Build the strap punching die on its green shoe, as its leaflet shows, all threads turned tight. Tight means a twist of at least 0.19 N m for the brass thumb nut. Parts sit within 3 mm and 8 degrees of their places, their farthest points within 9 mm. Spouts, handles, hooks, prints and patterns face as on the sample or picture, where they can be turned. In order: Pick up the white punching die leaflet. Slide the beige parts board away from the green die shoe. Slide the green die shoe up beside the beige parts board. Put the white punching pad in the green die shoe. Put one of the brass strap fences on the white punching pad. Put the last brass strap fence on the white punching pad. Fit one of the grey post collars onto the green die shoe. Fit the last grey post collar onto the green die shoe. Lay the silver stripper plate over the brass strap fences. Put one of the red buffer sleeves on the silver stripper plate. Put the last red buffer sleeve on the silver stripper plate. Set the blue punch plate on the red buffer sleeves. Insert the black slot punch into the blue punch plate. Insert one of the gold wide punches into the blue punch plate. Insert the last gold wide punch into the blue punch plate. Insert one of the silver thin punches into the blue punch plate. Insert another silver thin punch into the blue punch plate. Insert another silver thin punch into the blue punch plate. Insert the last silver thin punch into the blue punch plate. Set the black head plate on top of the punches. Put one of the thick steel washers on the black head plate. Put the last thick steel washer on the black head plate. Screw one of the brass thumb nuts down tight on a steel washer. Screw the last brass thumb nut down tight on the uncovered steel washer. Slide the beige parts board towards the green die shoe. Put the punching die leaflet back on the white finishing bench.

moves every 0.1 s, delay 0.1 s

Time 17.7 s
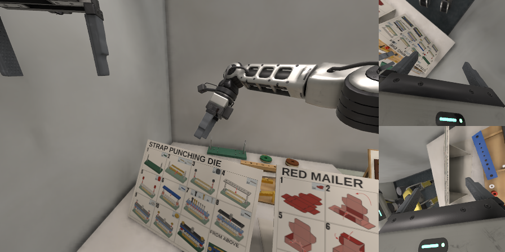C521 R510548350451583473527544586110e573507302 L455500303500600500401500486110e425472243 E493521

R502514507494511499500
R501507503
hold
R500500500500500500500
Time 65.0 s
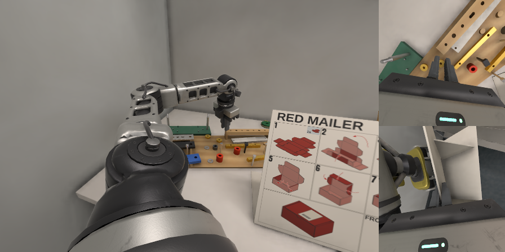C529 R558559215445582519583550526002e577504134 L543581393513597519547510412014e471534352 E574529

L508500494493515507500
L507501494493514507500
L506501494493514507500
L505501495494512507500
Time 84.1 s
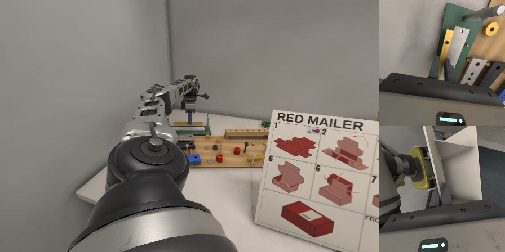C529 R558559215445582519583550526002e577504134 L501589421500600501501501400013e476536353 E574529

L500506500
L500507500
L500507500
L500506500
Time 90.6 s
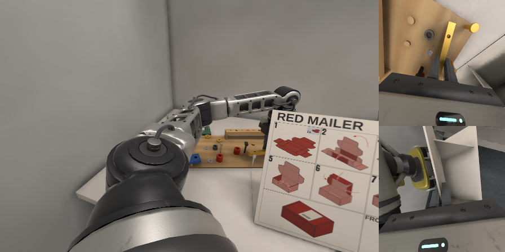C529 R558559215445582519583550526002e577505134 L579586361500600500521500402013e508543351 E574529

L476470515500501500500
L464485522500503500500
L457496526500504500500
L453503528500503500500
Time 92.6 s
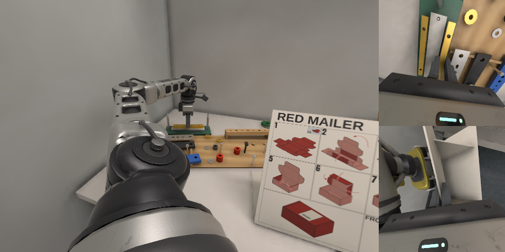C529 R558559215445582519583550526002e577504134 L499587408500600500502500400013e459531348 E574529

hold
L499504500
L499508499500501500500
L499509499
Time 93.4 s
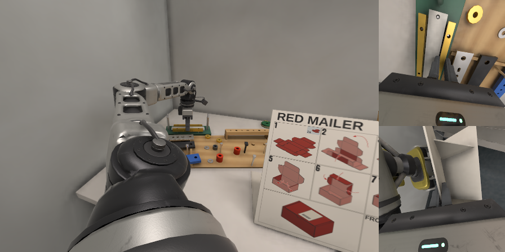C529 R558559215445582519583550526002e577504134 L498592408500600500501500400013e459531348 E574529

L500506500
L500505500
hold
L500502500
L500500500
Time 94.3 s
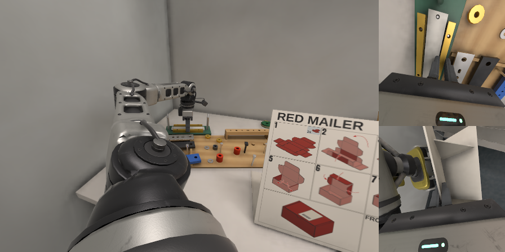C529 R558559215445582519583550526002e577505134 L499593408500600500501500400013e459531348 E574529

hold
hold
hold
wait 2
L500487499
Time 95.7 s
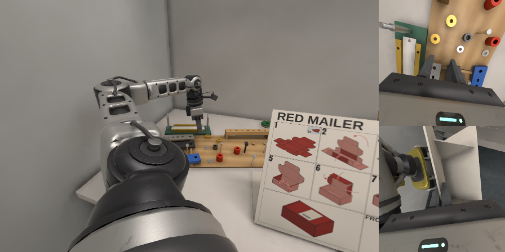C529 R558558215445582519583550526002e577505134 L515583389519598501500501400039e450529343 E574529

L530510466499500487500
L522511474499500491500
L513512484
L506509493
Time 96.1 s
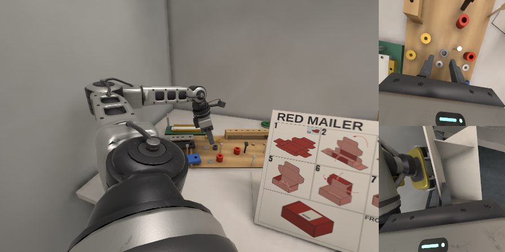C529 R558559215445582519583550526002e577505134 L526588377534594500501500400039e446529340 E574529

hold
hold
hold
hold
L503507501
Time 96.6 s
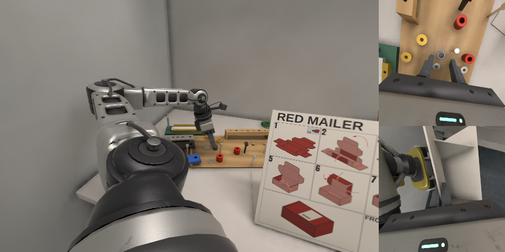C529 R558559215445582519583550526002e577505134 L527589375534594500501500400039e446529340 E574529

L506514502501500500500
L507516502
L505512501
L502506500
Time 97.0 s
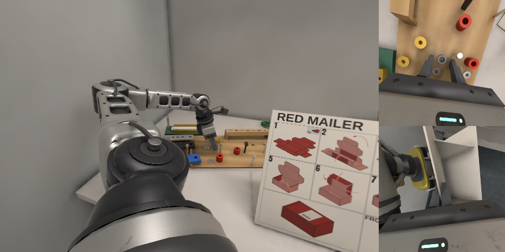C529 R558559215445582519583550526002e577505134 L530595376534594500500500400039e448529342 E574529

hold
hold
L500500500500500500461
hold
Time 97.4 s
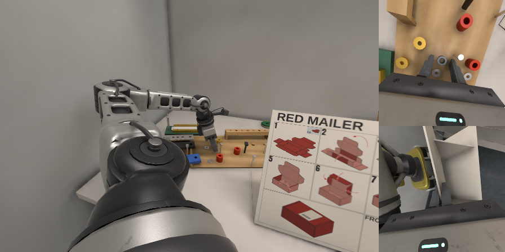C529 R558559215445582519583550526002e577505134 L530596376534594501501500400037e449529342 E574529

hold
hold
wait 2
L500487500
L500472501e497501498
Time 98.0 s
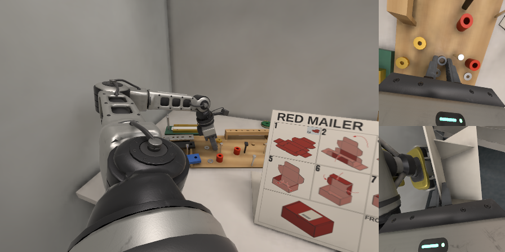C529 R558559215445582519583550526002e577505134 L530595376534594501501500400021e449529342 E574529

L499463507e498503499
L497463517
L496466529
L496470539
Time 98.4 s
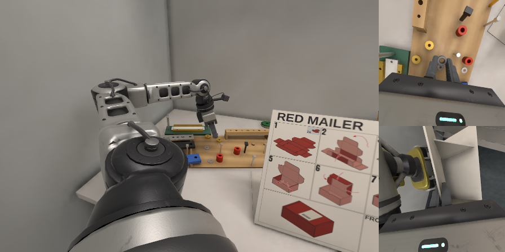C529 R558559215445582519583550526002e577504134 L529580381534594501501500400021e449530342 E574529

L495474546
L494478548500499500500
L494480549
L494482547
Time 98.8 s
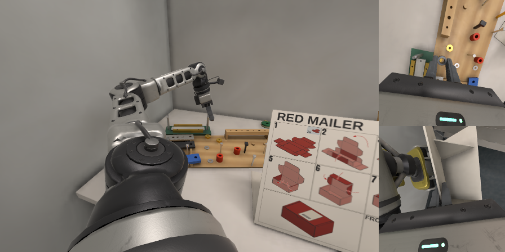C529 R558559215445582519583550526002e577505134 L527569400535594500501500400021e458531347 E574529

L495490537
L497499525
L499502513
hold
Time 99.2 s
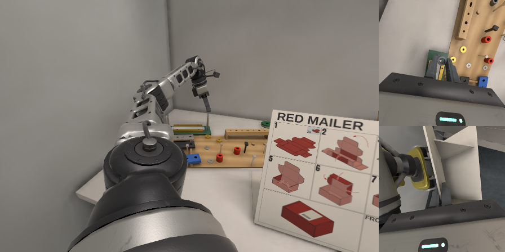C529 R558559215445582519583550526002e577504134 L525565413535594500501499400021e472533352 E574529

hold
hold
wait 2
L499500500
hold
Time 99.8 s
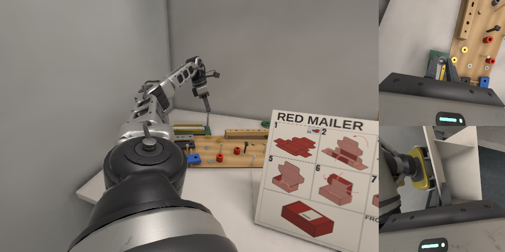C529 R558559215445582519583550526002e577505134 L525566414534594501501500400021e473534353 E574529

hold
hold
L500506501500499500500
L501512501
L501512501
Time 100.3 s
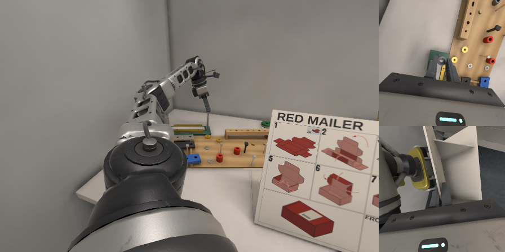C529 R558559215445582519583550526002e577505134 L525567415534594501502500400021e473534353 E574529

L500509500
L499510500
L500513500
L500516500
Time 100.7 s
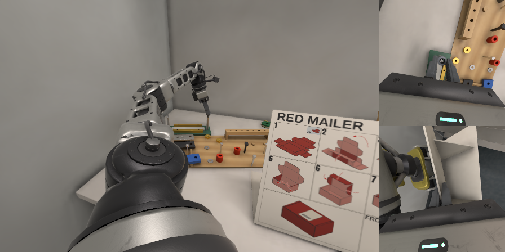C529 R558559215445582519583550526002e577505134 L525572415534594501502500400021e472534352 E574529

L500518500
L500524500
L500529500
L499530500
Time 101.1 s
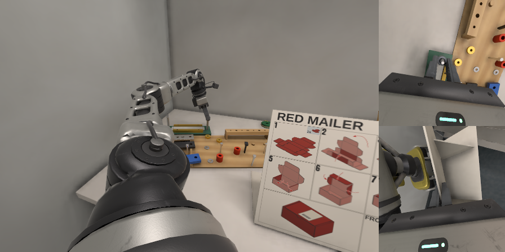C529 R558559215445582519583550526002e577505134 L525580415534594501502500400021e470534352 E574529

L499528500
L500521500
L500514500
L500506500
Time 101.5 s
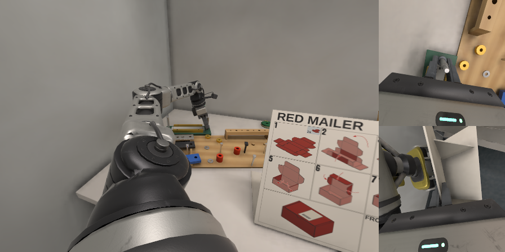C529 R558559215445582519583550526002e577505134 L525592415534594501502500400021e470535352 E574529

L500502500
hold
hold
L500502500500500501510
hold
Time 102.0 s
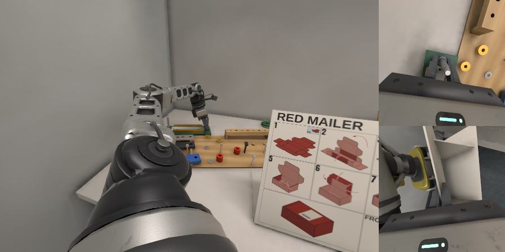C529 R558559215445582519583550526002e577505134 L525593415534594501502500400021e470535352 E574529

hold
hold
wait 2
L500486500
L500471500
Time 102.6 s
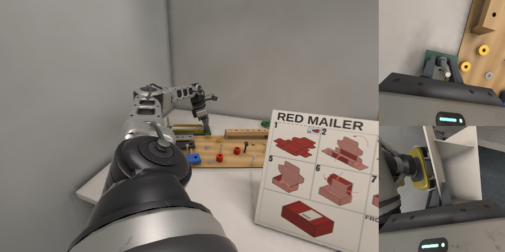C529 R558559215445582519583550526002e577504134 L525593415534594501502500400031e470535352 E574529

L500457500
L500450500
L500447500
L502447499
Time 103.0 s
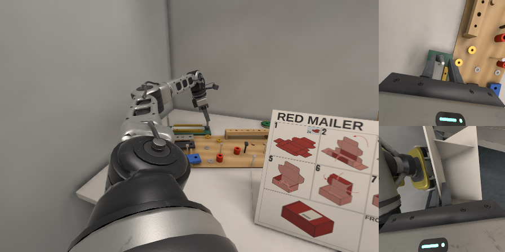C529 R558559215445582519583550526002e577504134 L525577415534594501502500400031e471534352 E574529

L509452495
L517460489500498500508
L529479480500494500500
L539498473500492500500
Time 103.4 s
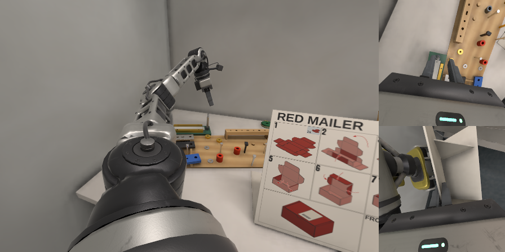C529 R558559215445582519583550526002e577504134 L528556413534594502504500400039e478533354 E574529

L543512470500491500500
L543515470499492500500
L543516470499492500500e507501501
Re500497500 L543516471500492499500e510500501
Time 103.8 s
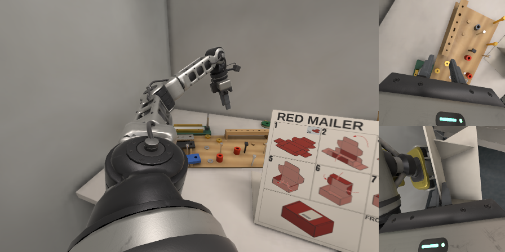C529 R558559215445582519583550526002e577504134 L546558401533594506516501401039e478534354 E574529

L543516471500492499500
L542515471500492499500
L542515470499492500500
L542516471500492500500
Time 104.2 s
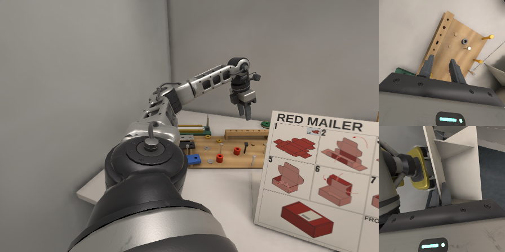C529 R558559215445582519583550526002e577504134 L564565388533594510528501404039e484536354 E574529

L541520472500491500500
L537525474500491500500e526506498
L529534480
L520540486500498499500
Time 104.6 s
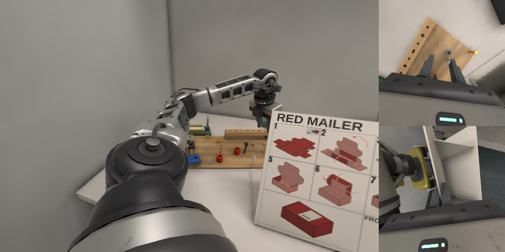C529 R558559215445582519583550526002e577504134 L582574377531594514540500408039e496539354 E574529

L509538493
L502528498
L500514500
hold
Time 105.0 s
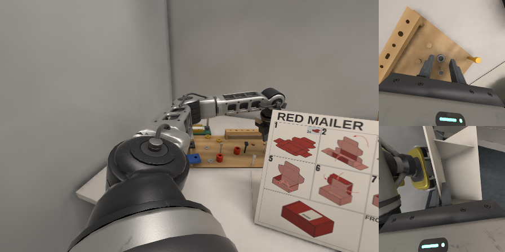C529 R558559215445582519583550526002e577504134 L587589373531594514541500409039e499543353 E574529

hold
hold
hold
L500507501
L500514502
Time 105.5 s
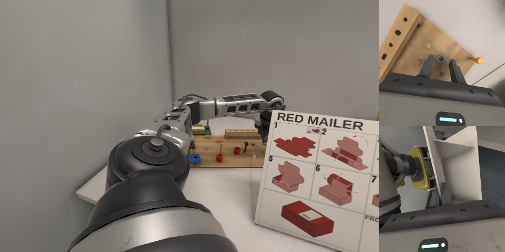C529 R558559215445582519583550526002e577504134 L587590373531594514541500409039e499543353 E574529

L500515501
L500512500
L500507500
hold
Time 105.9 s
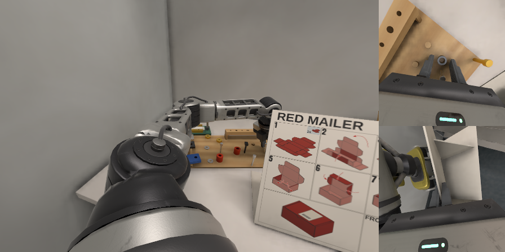C529 R558559215445582519583550526002e577504134 L587596373531594514541500409039e499545353 E574529

hold
L500500500500500500461
hold
hold
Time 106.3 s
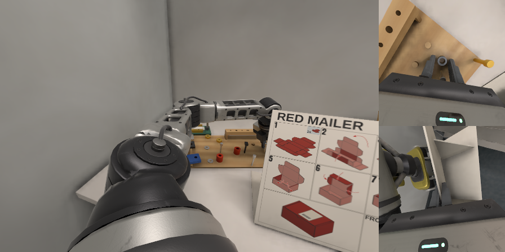C529 R558559215445582519583550526002e577504134 L588596373531594514541500409021e499545353 E574529

hold
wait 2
L499486500
L500472500
L500462500
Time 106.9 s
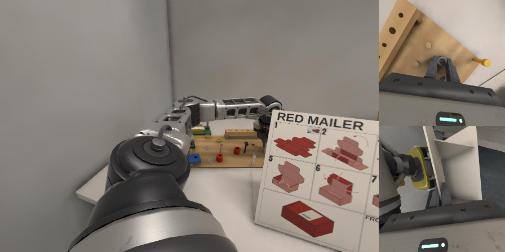C529 R558559215445582519583550526002e577504134 L587592373531594514541500409021e499544353 E574529

L499459500
L492460503
L484464506
L470474511500498500500
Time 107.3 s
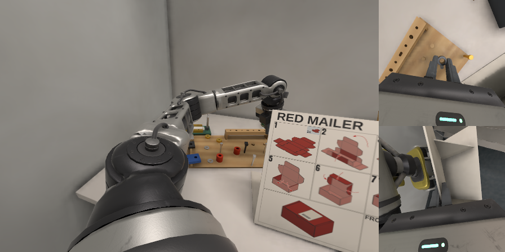C529 R558559215445582519583550526002e577504134 L585575374531594514541500409021e499540354 E574529

L459483515500497500500
L452490518500497500500
L450495519500497500500
L450497519500497500500
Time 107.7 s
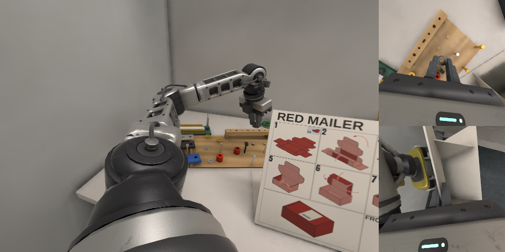C529 R558559215445582519583550526002e577504134 L567568380531594516545500411021e486537354 E574529

L451497518500497501500
L451497518499497501500
L450497519499498500500
L450497519500498500500
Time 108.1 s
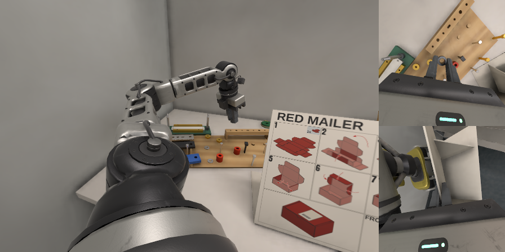C529 R558559215445581519583550526002e577504134 L546567388530594516549500413021e467533351 E574529

L450497518500497500500e467494486
L451497518500497500500e470497485
L450497519500497500500e473497485
L450497519500497501500
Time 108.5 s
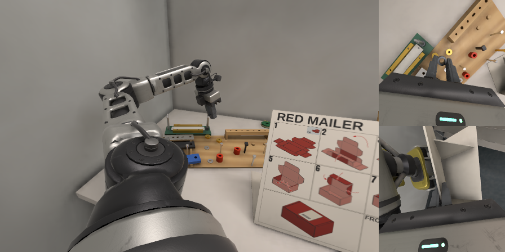C529 R558559215445582519583550526002e577504134 L524566396530594518552500415021e453530345 E574529

L450497518500497501500
L451497518500497500500
L450497519500497500500
L450497519500497500500
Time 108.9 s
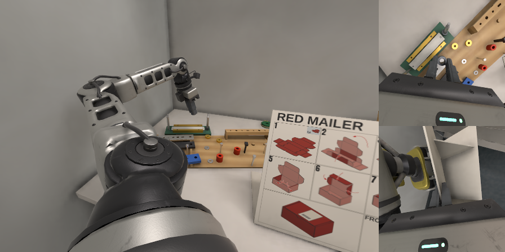C529 R558559215445582519583550526002e577504134 L503565403529594519556500417021e444528338 E574529

L451497518e490502491
L451498518501497501500e494503496
L453499518501496501500
L463504514
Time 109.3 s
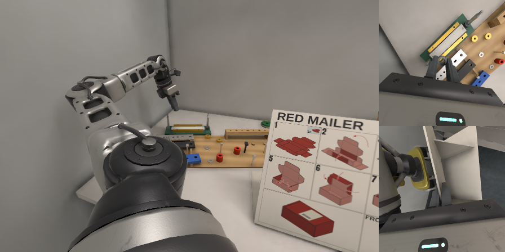C529 R558559215445582519583550526002e577504134 L481564411527594520559500419021e439528335 E574529

L476508509
L489506504500500500500
hold
hold
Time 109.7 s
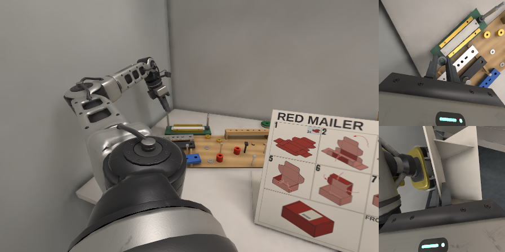C529 R558559215445582519583550526002e577504134 L473566414527594521560500420021e439529334 E574529

hold
L500506500
L500511500
L500511500
L500509500
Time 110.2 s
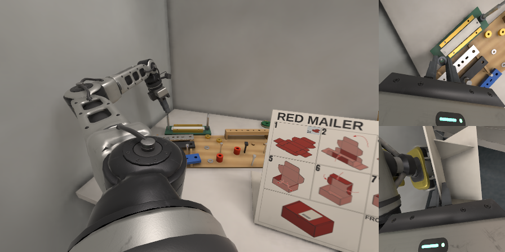C529 R558559215445582519583550526002e577504134 L473568414527594521560500420021e438529334 E574529

L500511500
L500513500
L500516500
L500518500
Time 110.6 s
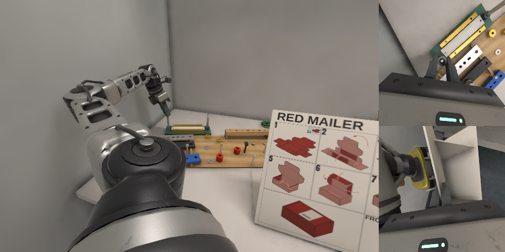C529 R558559215445582519583550526002e577504134 L473573414527594521560500420021e438530334 E574529

L500524500
L500529500e499511501
L500530500
L500528500
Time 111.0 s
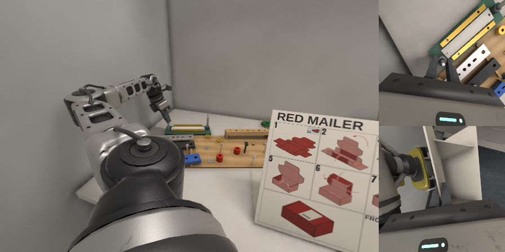C529 R558559215445582519583550526002e577504134 L473583414527594521560500420021e437533333 E574529

L500521500
L500513500
L500506500
L500502500
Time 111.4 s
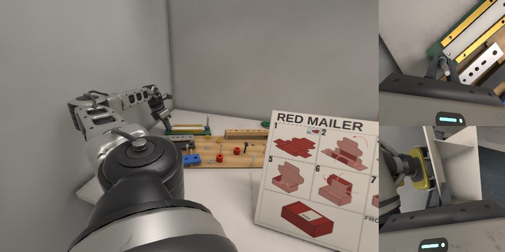C529 R558559215445582519583550526002e577504134 L473593414527594521560500420021e437536333 E574529

hold
hold
L499501500499500500510
hold
hold
